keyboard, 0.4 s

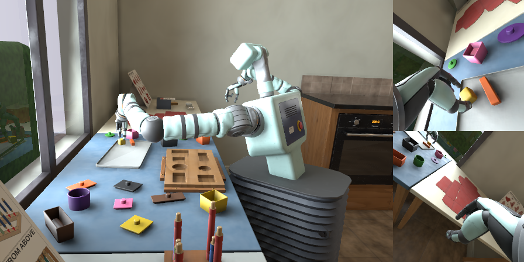R 220 275 1742, 0 100 0, -99 0 11, 18, tips 13 18 104, 12 61 105, 6 36 62. L -332 404 1331, 1 100 -1, 60 -1 -80, 23, tips 13 -15 105, 13 -64 106, 5 -36 62. Base. Camera 1247, 1 26 97, 100 -5 0

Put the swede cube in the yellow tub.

R> x1 L> f11
